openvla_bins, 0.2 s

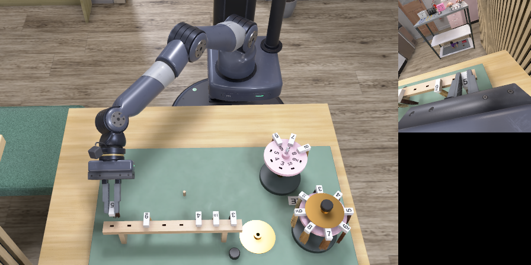R -221 192 1115, 2 99 -12, -100 2 -1, 14. Base. Camera 1144, 0 -60 -80

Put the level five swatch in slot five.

145 112 135 128 121 119 23 128 128 128
